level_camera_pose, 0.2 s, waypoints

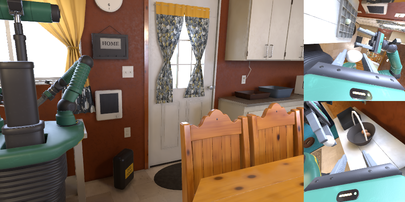R -845 339 1446, -73 64 -22, -17 14 98, 56. L -904 301 1357, 81 47 35, 43 -88 19, 54. Base. Camera 1307, 0 20 98, 100 0 0
R289585611427564478483514598056 L274575589581547535543412519054 B500500500

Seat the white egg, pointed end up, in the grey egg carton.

R288577605422553468470514595056 L274575589581547536543412519051
